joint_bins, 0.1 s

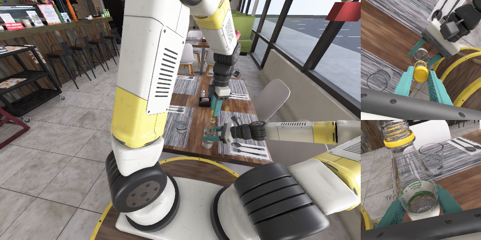R joints 65 71 55 127 -3 15 -107, 492 -29 88, 17 87 -47, 98 -19 0, 59. L joints -46 23 -21 110 0 52 135, 489 -45 261, -1 0 -100, -95 -33 0, 30. Camera -53 15 660, 74 15 -66, 20 -98 0

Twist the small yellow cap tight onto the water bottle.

128 128 128 128 128 128 128 130 128 128 128 128 128 128 128 0
